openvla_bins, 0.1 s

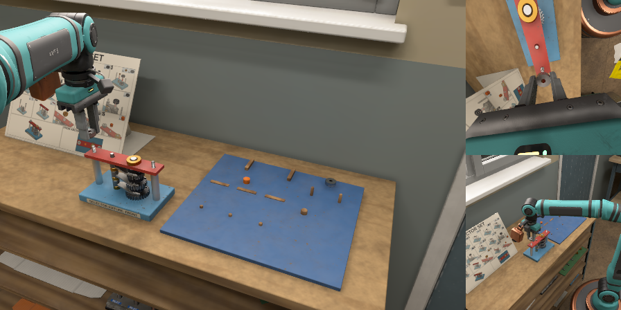R -334 -56 934, -3 85 52, -37 48 -80, 26. Base. Camera 619, 3 -85 -52

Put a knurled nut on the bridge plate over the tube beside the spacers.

128 132 131 128 128 128 38 128 128 128
